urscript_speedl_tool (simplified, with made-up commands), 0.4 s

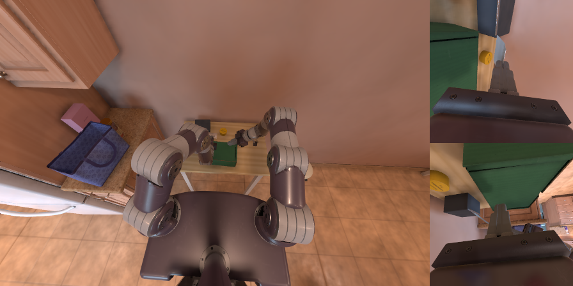R 98 784 501, -69 72 8, -5 6 -100, 0. L -27 764 530, 9 44 89, 5 -90 44, 0. Base. Camera 922, 0 84 54, 100 0 0

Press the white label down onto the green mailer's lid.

right: speedl(in_tool([0.001, 0.000, -0.001, 0.00, 0.00, 0.00]), a=5)
right: rq_move(254)
left: speedl(in_tool([-0.123, -0.071, -0.124, -0.10, -0.01, 0.00]), a=5)
left: rq_move(251)
set_base([0.000, 0.000, 0.000])
